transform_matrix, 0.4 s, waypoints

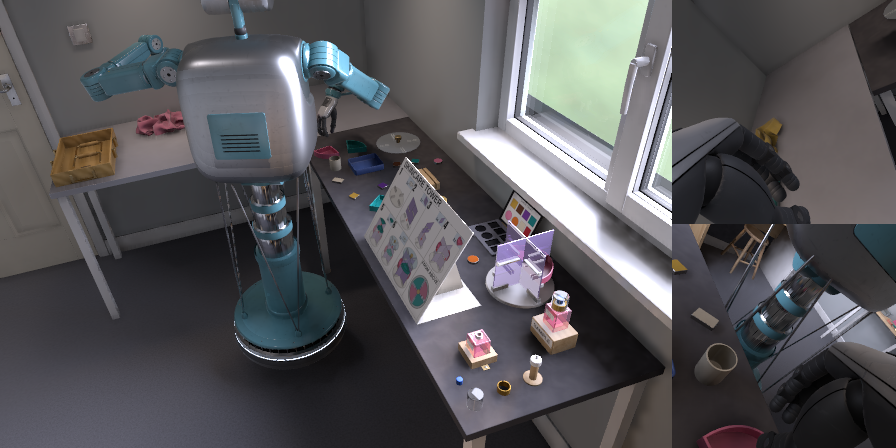R 382 -183 861, -1 0 -100, -81 58 1, 21, tips 15 29 125, 21 65 126, 4 65 125. L 420 370 1064, 0 0 -100, -82 57 0, 16, tips 15 -31 124, 21 -62 126, 4 -63 125. Base. Camera -1589 -510 1844, 80 14 -58, 11 -99 -8
right matrix: -0.581 -0.814 -0.006 0.382 -0.814 0.581 0.004 -0.183 0.001 0.007 -1.000 0.861; gripper: 0.021; thumb: 0.015 0.029 0.125; index: 0.021 0.065 0.126; middle: 0.004 0.065 0.125
left matrix: -0.571 -0.821 0.001 0.420 -0.821 0.571 0.005 0.370 -0.004 0.002 -1.000 1.064; gripper: 0.016; thumb: 0.015 -0.031 0.124; index: 0.021 -0.062 0.126; middle: 0.004 -0.063 0.125
base: 0.000 0.000 0.000

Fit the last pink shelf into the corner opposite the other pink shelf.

right matrix: -0.311 -0.950 -0.005 0.363 -0.950 0.311 0.002 -0.153 -0.001 0.005 -1.000 0.809; thumb: 0.016 0.029 0.125
left matrix: -0.572 -0.821 0.001 0.420 -0.821 0.572 0.004 0.370 -0.004 0.001 -1.000 1.063; index: 0.021 -0.063 0.125
